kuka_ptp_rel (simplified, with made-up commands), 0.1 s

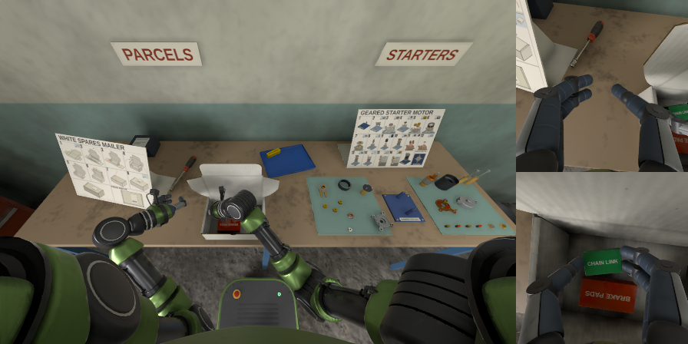R joints -46 5 116 21 -79 118, 428 140 900, 42 8 -90, 21 -98 1, 49, tips 0 -33 145, 12 34 147, -12 34 147. L joints 44 -15 140 65 -106 58, 431 330 985, 78 4 -63, 3 -100 -2, 27, tips 0 23 145, 12 -21 146, -12 -22 146. Torso joints 591. Base. Head 0 53. Camera 106 1 1590, 61 0 -80, 0 -100 0

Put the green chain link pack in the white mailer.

R: PTP_REL {A1 0.20, A2 -0.29, A3 -0.33, A4 0.53, A5 0.66, A6 -0.50}
R: GRIP(34.6)
